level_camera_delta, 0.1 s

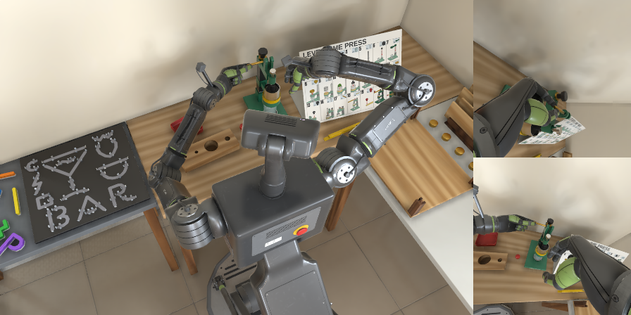R 146 948 910, -26 97 -1, -7 -1 100, 30, tips 15 24 124, 24 70 125, 7 69 125, -10 41 66, -22 39 60. L 13 1029 1082, 92 -11 39, 29 -49 -82, 0, tips 15 -37 124, 16 -55 126, 7 -45 63, -10 -43 57, -22 -42 52. Base. Camera 1309, -2 83 56, 100 3 0

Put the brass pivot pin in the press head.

R500500500500500500499t500499500i500500500m500500500r500500500l500500500 L502500501t501493498i501508497m500500500r500500500l500500500 B500500500
